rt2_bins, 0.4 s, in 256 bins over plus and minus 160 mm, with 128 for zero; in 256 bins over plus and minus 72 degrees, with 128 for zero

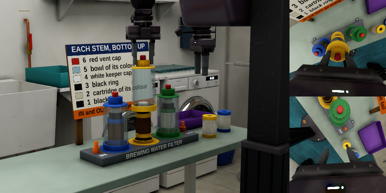R 340 -234 1046, 0 0 -100, 89 -46 0, 58. L 412 -9 1094, 0 0 -100, -47 -88 0, 46. Base. Camera -693 1011 1218, 72 -67 -16, -68 -73 0

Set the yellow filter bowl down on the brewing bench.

0 142 172 121 128 128 128 121 107 153 176 128 128 117 169 128 128 128
